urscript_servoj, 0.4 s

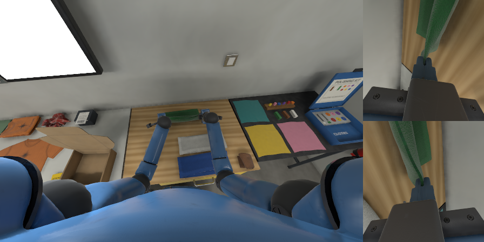R joints -6 10 94 1 -61 -91, 645 -150 939, 68 9 -73, 72 10 68, 3. L joints -18 8 98 -27 -73 -59, 602 150 944, 62 25 -74, -74 -12 -66, 4. Torso joints 748. Base. Head 0 56. Camera 102 0 1662, 56 0 -83, 0 -100 0
servoj([-0.1101, 0.1738, 1.6420, 0.0144, -1.0643, -1.5963]) # right
rq_move(246) # right
servoj([-0.3096, 0.1379, 1.7090, -0.4690, -1.2703, -1.0343]) # left
rq_move(245) # left
set_torso([0.748])
set_base([0.000, 0.000, 0.0000])
set_head([0.0007, 0.9774])

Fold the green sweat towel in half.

servoj([-0.1107, 0.1736, 1.6609, 0.0132, -1.0836, -1.5957]) # right
rq_move(254) # right
servoj([-0.3108, 0.1375, 1.7272, -0.4681, -1.2859, -1.0431]) # left
rq_move(252) # left
set_base([0.000, 0.000, 0.0001])
